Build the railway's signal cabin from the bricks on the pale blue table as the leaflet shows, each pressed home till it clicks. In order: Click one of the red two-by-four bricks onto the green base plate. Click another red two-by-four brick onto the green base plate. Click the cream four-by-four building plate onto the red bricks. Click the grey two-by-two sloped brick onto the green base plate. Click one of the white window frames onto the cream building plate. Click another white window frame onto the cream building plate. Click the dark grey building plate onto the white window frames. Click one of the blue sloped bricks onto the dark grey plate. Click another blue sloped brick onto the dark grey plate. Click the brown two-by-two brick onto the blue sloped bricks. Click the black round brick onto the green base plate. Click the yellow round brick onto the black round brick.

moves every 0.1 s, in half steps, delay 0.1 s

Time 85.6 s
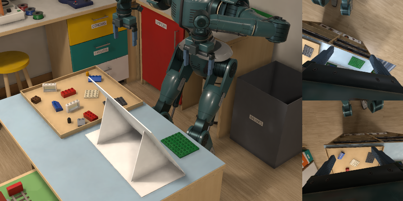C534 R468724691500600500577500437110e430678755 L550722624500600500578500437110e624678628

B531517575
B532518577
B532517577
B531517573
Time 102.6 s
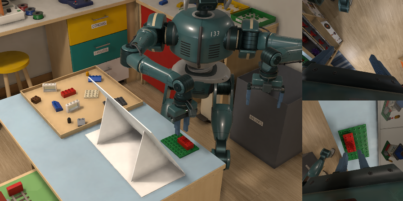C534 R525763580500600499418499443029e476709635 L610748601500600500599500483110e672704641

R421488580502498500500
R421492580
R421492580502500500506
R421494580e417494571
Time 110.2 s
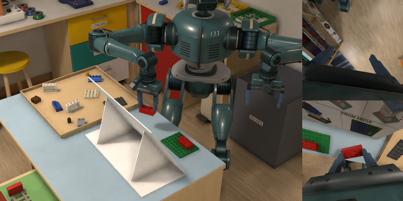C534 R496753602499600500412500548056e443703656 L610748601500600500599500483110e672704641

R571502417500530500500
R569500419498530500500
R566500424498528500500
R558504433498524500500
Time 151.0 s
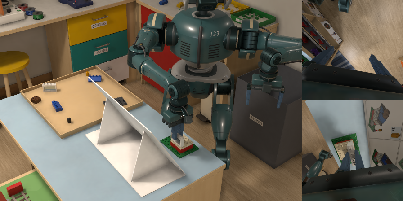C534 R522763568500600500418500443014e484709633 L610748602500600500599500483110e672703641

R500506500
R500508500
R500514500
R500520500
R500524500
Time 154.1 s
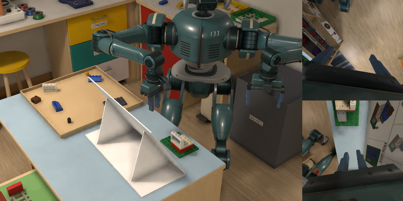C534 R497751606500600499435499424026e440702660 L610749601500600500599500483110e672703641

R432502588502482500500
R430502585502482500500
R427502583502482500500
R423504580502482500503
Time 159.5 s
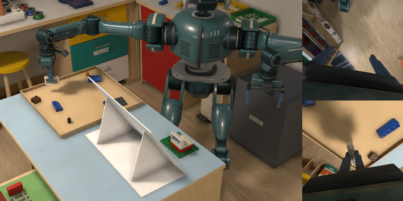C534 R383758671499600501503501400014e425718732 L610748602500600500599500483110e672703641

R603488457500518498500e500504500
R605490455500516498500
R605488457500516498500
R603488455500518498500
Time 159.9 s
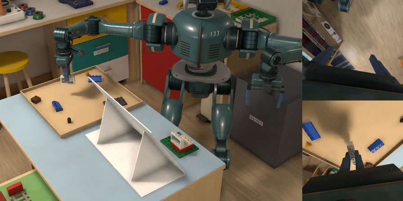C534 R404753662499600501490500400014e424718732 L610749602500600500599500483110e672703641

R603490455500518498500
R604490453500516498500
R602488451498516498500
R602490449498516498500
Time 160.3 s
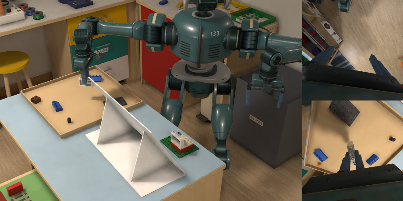C534 R429750651499600501476501403014e422715721 L610748602500600500599500483110e672703641

R600492449500516498500
R599492446500518500500
R597492444500518500500e503472411
R597492442498518498500e510468408
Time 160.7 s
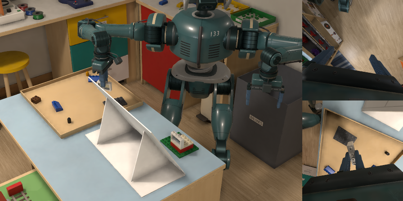C534 R448749641499600501465500406014e421713708 L610748602500600500599500483110e672703641

R594492439498518498500e519470402
R594494437500516500500e526472399
R593494435498516500500
R591496435498518500500
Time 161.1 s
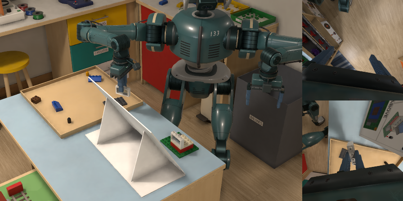C534 R472747626499600501452500412014e427704681 L610749602500600500599500483110e672703641

R589498432500518498500
R589498430500516498500
R588498428498516500500
R584500425498516500500
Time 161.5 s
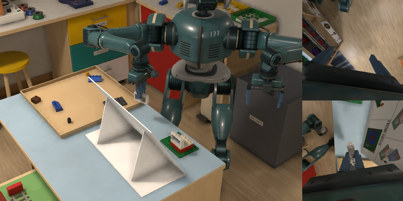C534 R492746611500600501441501419014e440701660 L610748601500600500599500483110e672703641

R584500425498516500500
R584500425498518500500e585488430
R582500425498518500500e590486439
R582500425498516500500
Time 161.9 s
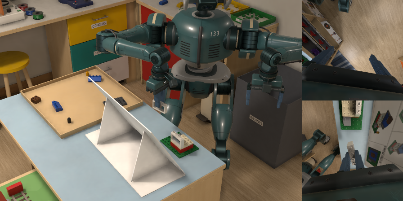C534 R510746595500600501431500428014e458699645 L610749602500600500599500483110e672703641

R580500427498516500500
R573504432498516500500
R561518444498514500500
R546536455498512500500
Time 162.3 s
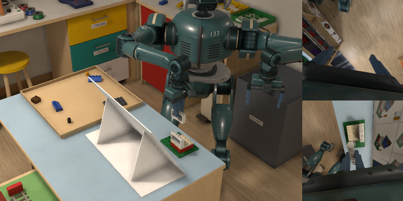C534 R527747580500600501423500436014e479700635 L610748602500600500599500483110e672703641

R525548472498510500500
R508550487500508500500
R498544498500506500500
R498534500
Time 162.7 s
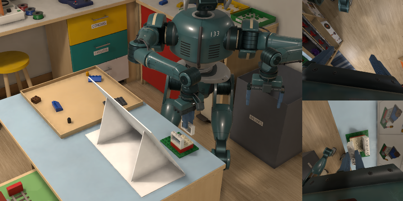C534 R532756575500600500419500442014e484704633 L610748601500600500599500483110e672703641

R498522500
R500512498
R500506500
R500504500
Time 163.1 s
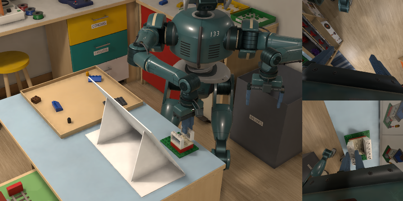C534 R532761575500600500418500443014e484706633 L610748602500600500599500483110e672703641

hold
hold
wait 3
R500502500500502500500
R498504500500504500500
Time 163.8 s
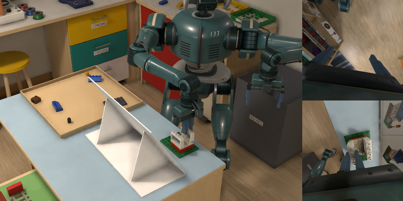C534 R532762575500600500418500443014e484707633 L610749602500600500599500483110e672704641

R498506500
R500506500
R500506500
R500506500
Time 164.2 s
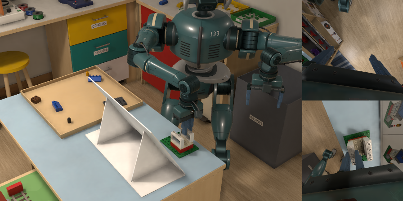C534 R532763575500600500417500444014e484707633 L610748602500600500599500483110e672703641

R500504500
R500504500
R500510500
R500516500
R500520500
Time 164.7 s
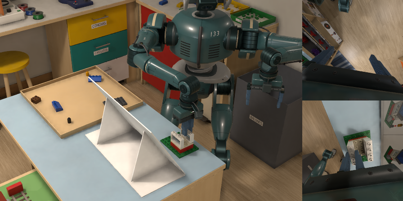C534 R532763575500600500417500444014e484708633 L610748602500600500599500483110e672703641

R500524500502500500500
hold
hold
hold
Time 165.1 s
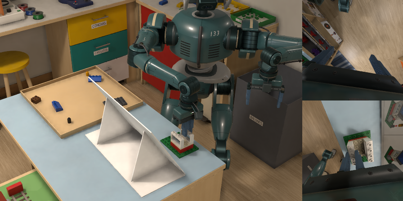C534 R532764575500600500417500444014e484708633 L610748602500600500599500483110e672703641

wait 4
R500510500
R500502500500500500510
R500500500500500500509
hold
hold
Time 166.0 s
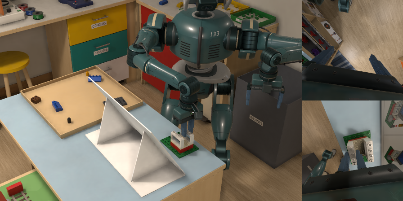C534 R532764575500600500417500444023e483708633 L610749601500600500599500483110e672704641

hold
hold
R498472502
R492444509500496500500
R471438527500482500500
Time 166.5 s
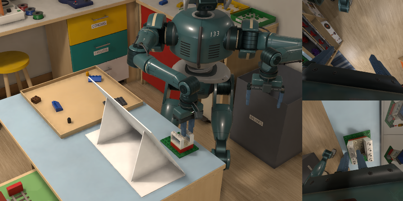C534 R532760575500600500417500444023e483705634 L610748601500600500599500483110e672703641

R449450548500468500500
R432472561500462500500
R427490566500460500500
R425500570502462500500
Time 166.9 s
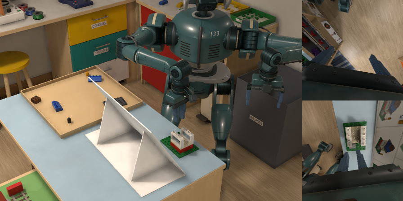C534 R520751586500600499433499426023e464701641 L610748602500600500599500483110e672704641

R424502572502462500508
R424504572502460500500
R425504570502460500512
R425504570502462500500e427508568
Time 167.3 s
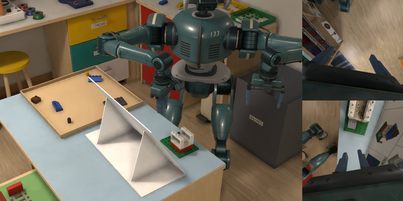C534 R504752602500600499457500410036e446703653 L610748602500600500599500483110e672704641

R424506572502462500508e430506577
R424508572502462500500
R425508570500462500507
R423510570500460500500
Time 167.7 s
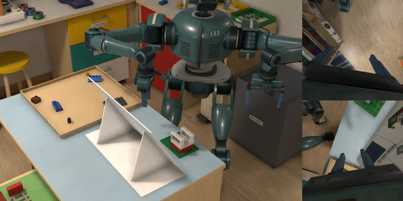C534 R488753617500600500484500401051e431706671 L610749602500600500599500483110e672703641

R425510570502460500508
R425512570502462502500
R425512570502462502500
R425512570502462500500
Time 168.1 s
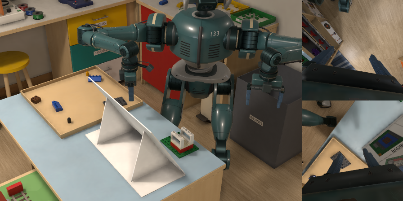C534 R471755632500600499514499401062e423710693 L610749601500600500599500483110e672703641

R431514567502464500500
R444522555502468500500
R459528537500474500500
R476524520500484500500
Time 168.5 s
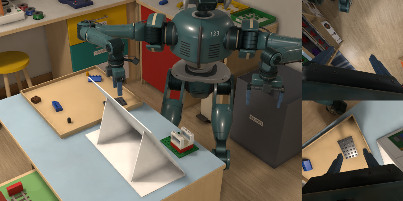C534 R458759645500600500539500408062e421714712 L610748602500600500599500483110e672703641

R490516508
R498510502
R500508500
hold
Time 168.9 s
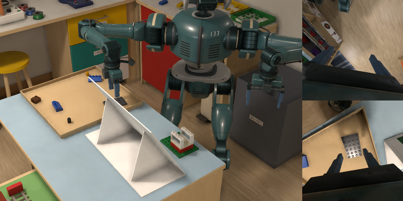C534 R456762647500600500543500410062e421715714 L610748601500600500599500483110e672703641

R500500500500498500500
hold
R500500500
hold
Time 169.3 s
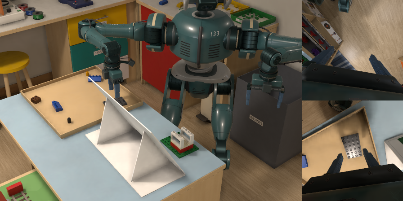C534 R456762647500600500544500410062e421715714 L610748602500600500599500483110e672703641

hold
R500520500
R500540500
R500548500
R500544500
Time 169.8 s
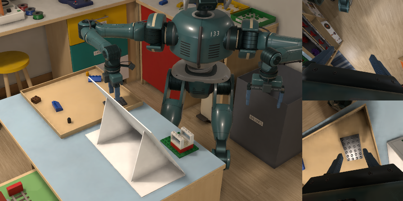C534 R456769647500600500544500410062e421716714 L610748602500600500599500483110e672703641

R500534500
R498524500
R498512500
hold
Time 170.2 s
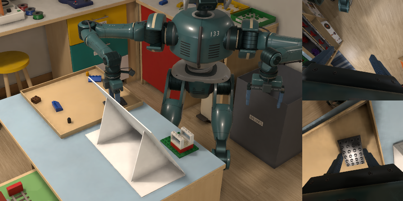C534 R455775647500600500544500410062e421716714 L610748602500600500599500483110e672703641

hold
R502500500500500500460
R502500500500500500460
R500500500500500500460
R500500500500500500490
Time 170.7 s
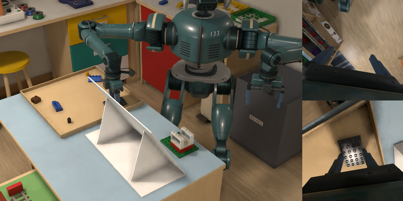C534 R456775647500600500544500410057e421716714 L610748602500600500599500483110e672703641

R500500500502500500490
R500500500502500500490
hold
hold
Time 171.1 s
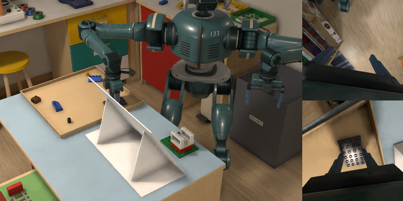C534 R456775647500600501544500410056e421716714 L610748602500600500599500483110e672703641

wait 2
R502472498500502500500
R505444493500506500500
R522430477500518500500
R539434460500530500500e501480437
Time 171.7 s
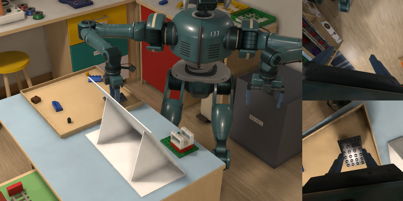C534 R457767646500600500540500408056e421716713 L610748602500600500599500483110e672703641

R554448445500536500500e505472414 Le500508498
R562462436500538500500
R567468432500538500500
R567470432498538500500
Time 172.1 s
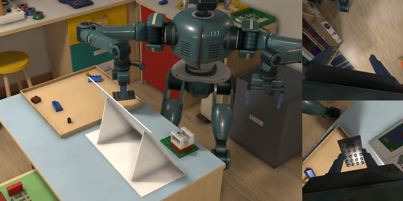C534 R471755632500600501511501401056e424709689 L610749601500600500599500483110e672704641

R567472430498538500500
R567474430498538500500
R567476430498538500500
R569480431498538500500e552474422
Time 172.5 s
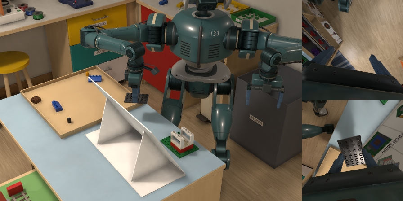C534 R485750617500600500482500402056e433705669 L610748601500600500599500483110e672704641

R569484431500538500500e557472427
R569486431500538500500
R569490429498538500500
R569494429498538500500
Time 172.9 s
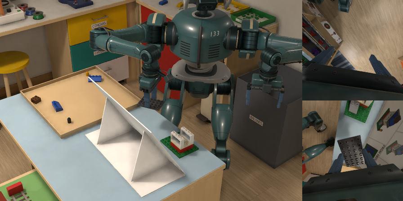C534 R500747601499600500454500411056e447700653 L610748601500600500599500483110e672704641

R569496429498538500500
R567498429498536500500
R565502432498534500500
R557506439500532500500
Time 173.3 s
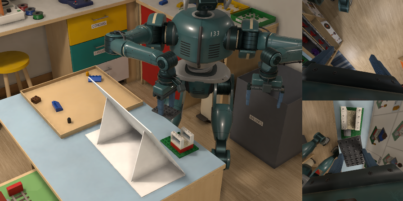C534 R515746586499600500432500427056e465699641 L610748601500600500599500483110e672704641

R547518451500530500500
R535532463498524500500
R518538477498518500500
R508536489498514500500
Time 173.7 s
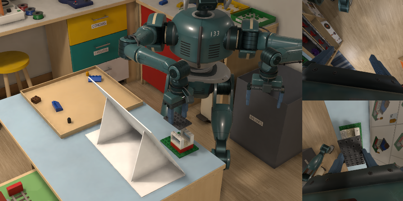C534 R523751578499600500420500440056e475700636 L610749601500600500599500483110e672704641

R503526496
R500516500500502500500
R498508500
R498506500
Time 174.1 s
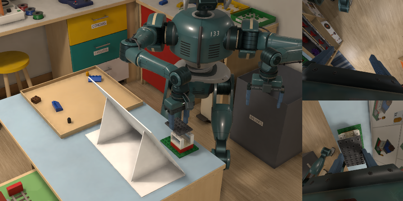C534 R523756577499600500417500444056e476703636 L610748602500600500599500483110e672704641

hold
hold
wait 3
R511500486
R519502473
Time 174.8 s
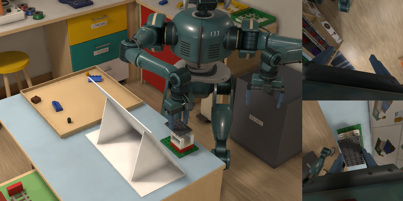C534 R523756577500600500417500444056e477704635 L610748602500600500599500483110e672704641

R519502473
R514502480
R506504489
R503504496
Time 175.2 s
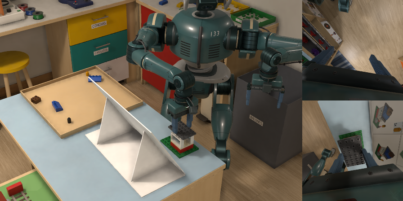C534 R527756572499600500417500444056e483704633 L610748601500600500599500483110e672704641

R500504500
R500504500
hold
R500502500
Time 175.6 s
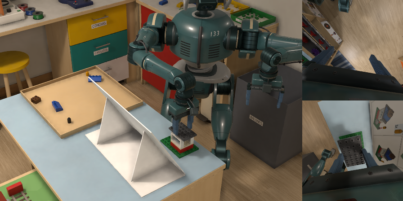C534 R527757572499600500417499444056e484705633 L610748602500600500599500483110e672704641

R500502500
R498502500
R500502498
hold
R502502502
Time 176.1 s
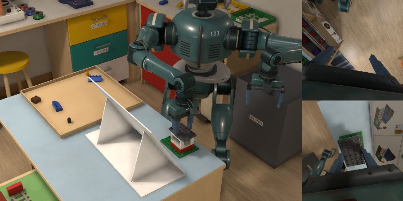C534 R527758572499600500417499444056e484705633 L610748602500600500599500483110e672704641

hold
R500504502
R498504502
hold
